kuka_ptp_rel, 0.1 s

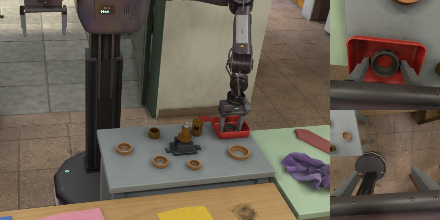R joints -16 146 33 100 -82 53 129, 448 -283 439, 0 0 -100, 0 -100 0, 110. L joints 91 61 -123 83 -58 4 -66, 472 413 19, 0 0 -100, 0 -100 0, 66. Torso joints 802. Base. Camera 1930 -336 1094, -80 26 -53, 26 96 8

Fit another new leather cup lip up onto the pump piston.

L: PTP_REL {A1 1.67, A2 0.95, A3 0.51, A4 1.18, A5 -2.00, A6 0.01, A7 -0.04}
